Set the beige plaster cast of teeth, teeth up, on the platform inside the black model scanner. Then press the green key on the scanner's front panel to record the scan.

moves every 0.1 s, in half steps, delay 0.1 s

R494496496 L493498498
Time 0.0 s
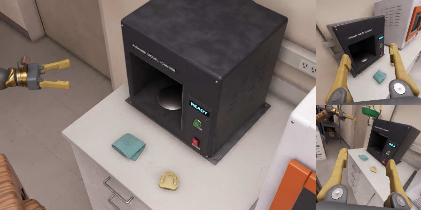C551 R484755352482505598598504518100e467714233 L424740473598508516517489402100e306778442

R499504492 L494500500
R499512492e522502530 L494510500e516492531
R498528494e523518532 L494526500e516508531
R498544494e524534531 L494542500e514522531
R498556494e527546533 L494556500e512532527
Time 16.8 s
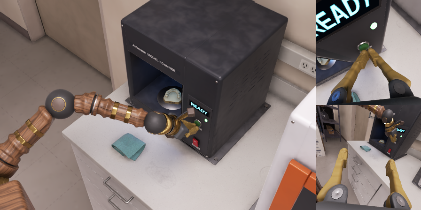C551 R484790352483506598598504517100e467749234 L528795458562568539553500415000e415741441

L477496479
L456496455
L435492432
L420490416
L419488413500500500540
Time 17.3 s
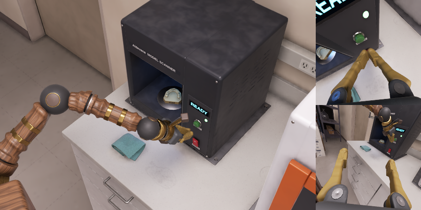C551 R485790352482506598598504517100e467749234 L521795450563567539553500415000e412736441

L433490427500500500540
L451494448500500500540
L471496472500500500540
L484498487501500502540
L492498496501500502540
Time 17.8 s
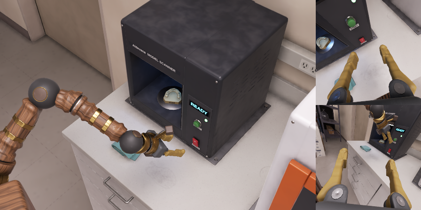C551 R485790352482506598598504517100e467749234 L510793438563567539552500415064e405728440

L495500498501500502528
hold
hold
hold
hold
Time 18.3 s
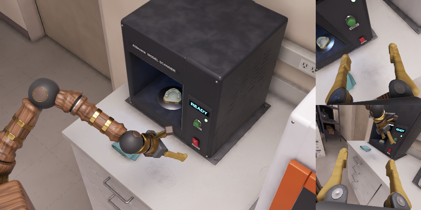C551 R485790352483506598598504517100e467749234 L510793438563567539552500415099e405727440

hold
hold
L495498498
hold
hold
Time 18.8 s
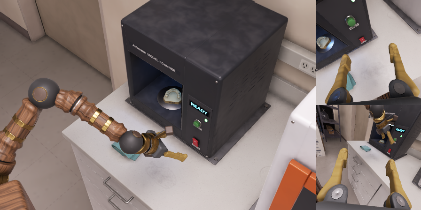C551 R485790352483506598598504517100e467749234 L510793438563567539552500415099e405727440

hold
hold
hold
hold
hold
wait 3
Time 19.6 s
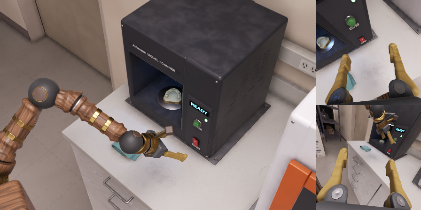C551 R485790352483506598598504517100e467749234 L510793438563567539552500415099e405727440

hold
hold
hold
hold
hold
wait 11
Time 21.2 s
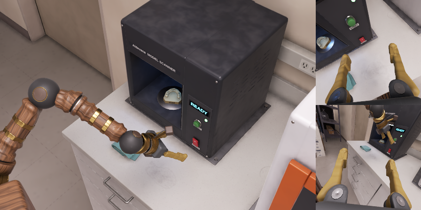C551 R485790352483506598598504517100e467749234 L510793438563567539552500415099e405727440

hold
hold
hold
hold
hold
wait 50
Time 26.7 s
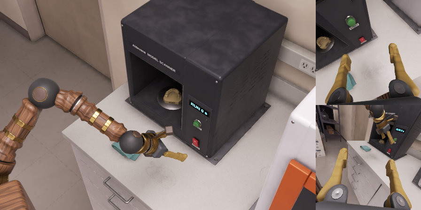C551 R485790352483506598598504517100e467749234 L510793438563567539552500415099e405727440

hold
hold
hold
hold
hold
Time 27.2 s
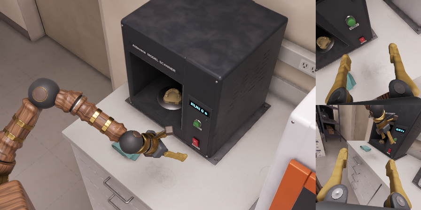C551 R485790352483506598598504517100e467749234 L510793438563567539552500415099e405727440

hold
hold
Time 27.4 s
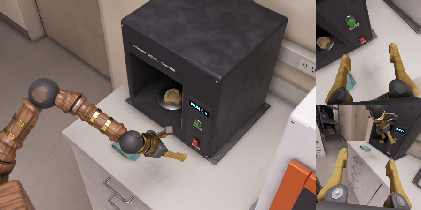C551 R485790352483506598598504517100e467749234 L510793438563567539552500415099e405727440

hold
hold
hold
hold
hold
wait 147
done
